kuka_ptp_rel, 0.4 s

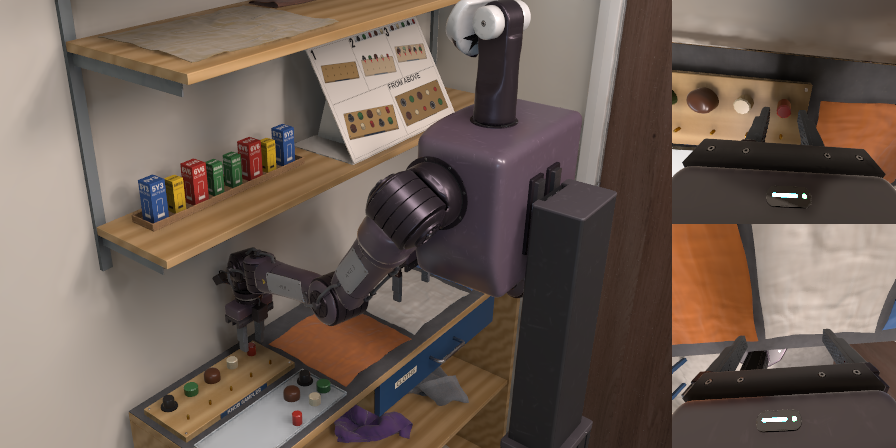R joints -7 -8 20 104 -45 -97 24, 392 -265 922, 0 0 -100, 0 -100 0, 110. L joints 31 -6 -11 47 -4 -78 17, 587 107 873, 0 0 -100, 0 -100 0, 40. Torso joints 916. Base. Camera -575 1154 1966, 58 -68 -45, -76 -64 -1

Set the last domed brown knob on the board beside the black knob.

L: PTP_REL {A1 -10.35, A2 2.07, A3 0.32, A4 19.29, A5 -3.44, A6 -8.73, A7 -2.48}
L: GRIP(42.8)
